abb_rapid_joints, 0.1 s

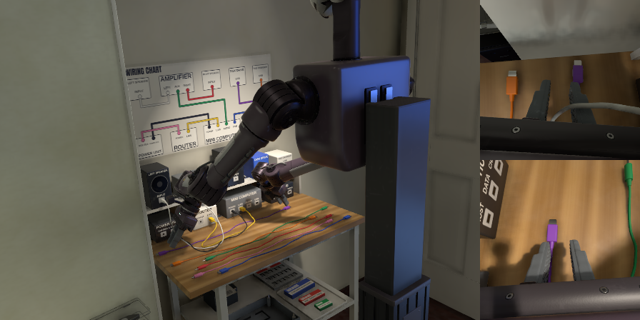R joints 36 2 -53 47 32 -89 91, 571 -178 898, 9 -57 -81, -99 -16 0, 24. L joints 34 28 -41 61 -48 -80 151, 553 358 901, 10 56 -82, 98 -17 0, 24. Torso joints 916. Base. Camera -696 850 1565, 81 -52 -27, -56 -83 -7
T_ROB_R: MoveAbsJ [35.6,2.2,-53.5,47.0,31.8,-89.2,91.0], vmax, fine, tool0;
T_ROB_R: g_MoveTo 24.2;
T_ROB_L: MoveAbsJ [33.6,28.3,-41.2,60.9,-48.0,-79.6,151.2], vmax, fine, tool0;
T_ROB_L: g_MoveTo 23.6;
Set_torso [916.0];
Set_base [0.0,0.0,0.0];

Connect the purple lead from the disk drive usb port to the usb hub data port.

T_ROB_R: MoveAbsJ [37.7,-0.3,-51.3,41.2,30.4,-87.5,92.1], vmax, fine, tool0;
T_ROB_L: MoveAbsJ [33.8,27.5,-40.8,59.1,-46.6,-80.2,151.4], vmax, fine, tool0;
